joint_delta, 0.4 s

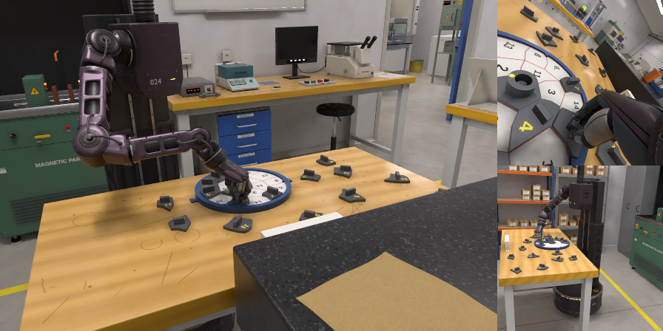R joints 37 30 -65 105 28 -59 28, 455 1 34, 1 2 -100, 78 62 2, 6, tips 13 28 105, 20 47 106, 5 47 105, -8 36 47, -18 35 43. Torso joints 701. Base. Camera 1172 -615 497, -69 63 -36, 68 73 -3

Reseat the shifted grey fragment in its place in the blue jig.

R499501500501500499501513t500494500i500508500m500507500r500499501l500499502 B500500500
